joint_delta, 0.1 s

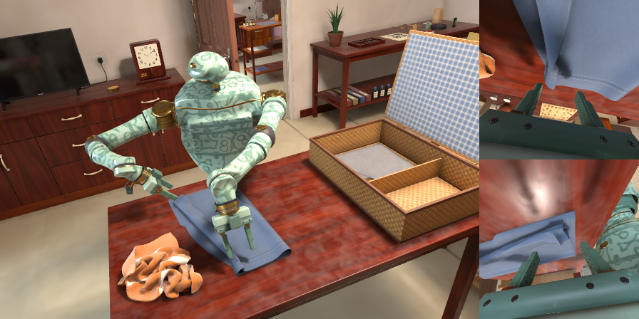R joints 82 67 -67 115 146 -91 -40, 441 -206 851, -22 62 -76, -94 -34 0, 75. L joints 107 -9 -94 27 94 -87 86, 772 55 844, 44 17 -88, -35 94 1, 60. Torso joints 168. Base. Camera 1505 112 1596, -86 -3 -51, 3 99 -10

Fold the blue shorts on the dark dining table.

R537497500507512464546504 L517526505556514467540504 B500500500
